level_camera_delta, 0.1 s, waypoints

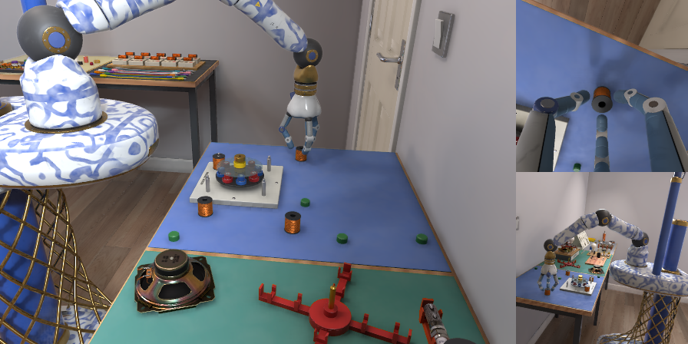R 128 429 1061, 0 100 0, 96 0 -28, 42, tips 0 -29 147, 25 14 147, -25 14 147. Base. Camera 471, 1 44 90, 100 -1 0

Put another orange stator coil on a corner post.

R501509499500500500494t500502501i497499500m503498500 B500500500
